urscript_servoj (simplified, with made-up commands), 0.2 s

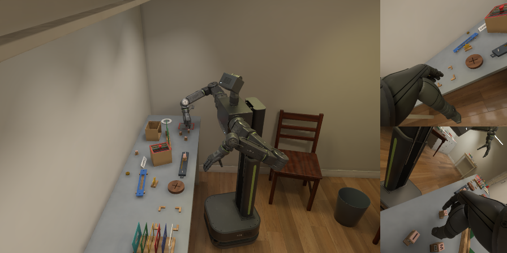R joints 91 99 -109 117 121 -67 -90, 311 -356 956, 4 1 -100, -9 100 1, 30, tips 12 10 105, 13 68 105, 6 37 62, -8 34 55, -18 33 50. L joints -64 59 93 137 89 -81 17, 301 421 1128, 0 0 -100, -100 0 0, 81, tips 13 10 103, 18 -89 104, 3 -90 105, -11 -90 102, -24 -88 86. Torso joints 765. Base. Camera 626 1552 2079, -15 -85 -50, -98 18 -2
right: servoj([1.5939, 1.7225, -1.9031, 2.0378, 2.1058, -1.1702, -1.5680])
right: rq_move(159)
right: set_thumb([0.012, 0.010, 0.105])
right: set_index([0.013, 0.068, 0.105])
right: set_middle([0.006, 0.037, 0.062])
right: set_ring([-0.008, 0.034, 0.055])
right: set_little([-0.018, 0.033, 0.050])
left: servoj([-1.1244, 1.0355, 1.6289, 2.3950, 1.5582, -1.4201, 0.2934])
left: rq_move(0)
left: set_thumb([0.013, 0.010, 0.103])
left: set_index([0.018, -0.089, 0.104])
left: set_middle([0.003, -0.090, 0.105])
left: set_ring([-0.011, -0.090, 0.102])
left: set_little([-0.024, -0.088, 0.086])
set_torso([0.765])
set_base([0.000, 0.000, 0.0000])

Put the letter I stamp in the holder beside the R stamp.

right: servoj([1.6285, 1.7705, -2.0025, 1.9505, 2.1071, -1.1476, -1.5910])
right: rq_move(161)
right: set_index([0.013, 0.069, 0.105])
right: set_middle([0.006, 0.037, 0.061])
right: set_little([-0.017, 0.033, 0.050])
left: servoj([-1.1285, 1.0355, 1.6298, 2.3950, 1.5570, -1.4171, 0.2935])
